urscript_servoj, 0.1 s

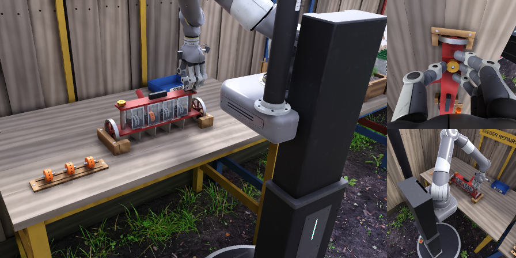R joints -48 51 -57 113 42 60 115, 556 23 181, 0 0 -100, -99 -13 0, 25, tips 0 -22 175, 30 14 175, 0 26 178, -30 13 175. Torso joints 898. Base. Camera -633 756 719, 74 -48 -47, -52 -85 4
servoj([-0.8300, 0.8949, -1.0011, 1.9691, 0.7268, 1.0432, 2.0000])
rq_move(214)
set_thumb([0.000, -0.022, 0.175])
set_index([0.030, 0.014, 0.175])
set_middle([0.000, 0.026, 0.178])
set_ring([-0.030, 0.013, 0.175])
set_torso([0.898])
set_base([0.000, 0.000, 0.0000])

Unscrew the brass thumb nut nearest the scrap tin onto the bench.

servoj([-0.7430, 0.8050, -0.8695, 1.9741, 0.6411, 0.9294, 1.6312])
rq_move(238)
set_thumb([0.000, -0.017, 0.173])
set_index([0.030, 0.016, 0.176])
set_middle([0.000, 0.015, 0.176])
set_ring([-0.030, 0.016, 0.176])
set_torso([0.899])
set_base([0.000, 0.000, -0.0006])
